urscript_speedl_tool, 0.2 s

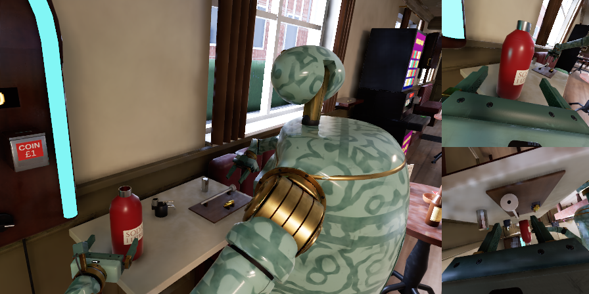R 100 568 1230, -53 57 -63, 76 -1 -65, 62. L -265 521 668, 3 -1 100, 100 1 -3, 110. Base. Camera 647, 2 32 95, 100 -6 0

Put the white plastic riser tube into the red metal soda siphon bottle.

speedl(in_tool([0.099, -0.009, 0.055, 0.04, 0.04, 0.02]), a=5) # right
rq_move(111) # right
speedl(in_tool([-0.005, -0.002, 0.128, 0.04, 0.00, 0.00]), a=5) # left
rq_move(0) # left
set_base([0.000, 0.000, 0.00])
